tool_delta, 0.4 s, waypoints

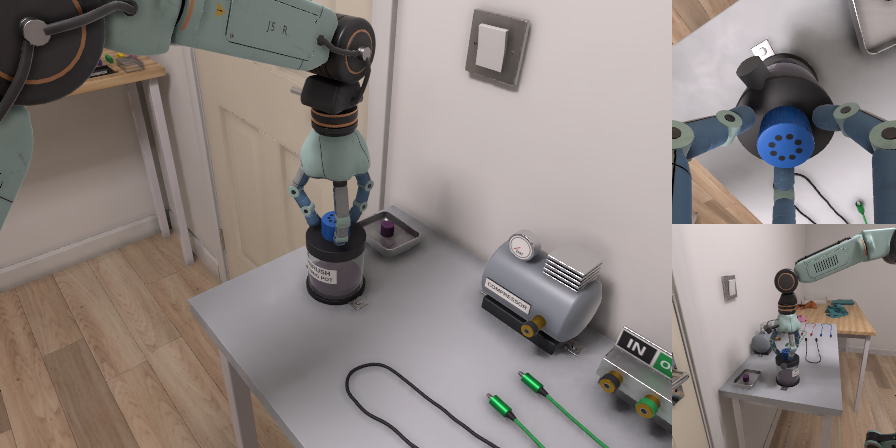R 0 419 603, 1 100 0, 94 -1 -34, 51, tips 0 -33 146, 29 17 146, -29 17 146. Base. Camera 540, 0 57 82, 100 0 0

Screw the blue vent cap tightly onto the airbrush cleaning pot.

R500500500500500481499t500502500i497499500m502499500 B500500500
